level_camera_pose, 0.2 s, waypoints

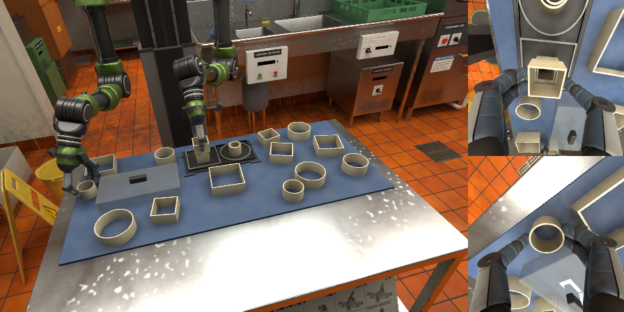R -490 585 673, 0 100 0, 28 0 96, 45, tips 0 -31 145, 12 31 146, -12 31 146. L -144 538 823, -1 100 1, 24 1 -97, 48, tips 0 33 145, 12 -32 146, -12 -33 147. Base. Camera 626, -3 59 80, 100 6 0
R377646418500600500528500596045t500500500i500500500m500500500 L464635456499600501524501403048t500500500i500500500m500500500 B500500500

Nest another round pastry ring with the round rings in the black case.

R377646418500600500528500596030t500505499i500496499m500496499 L464638456499600501524501403033t500495499i500505500m500505499
